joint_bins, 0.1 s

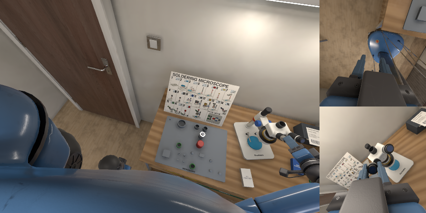R joints 55 -4 119 48 -80 -16, 451 -465 320, 86 5 -51, -25 -84 -49, 29. L joints 9 -52 136 0 -80 -9, 137 223 148, 5 0 -100, 0 -100 0, 42. Torso joints 831. Base. Camera 95 20 941, 49 15 -86, 30 -95 0

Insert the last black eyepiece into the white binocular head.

130 129 125 131 129 126 53 129 128 128 128 128 127 114 128 128 128 128
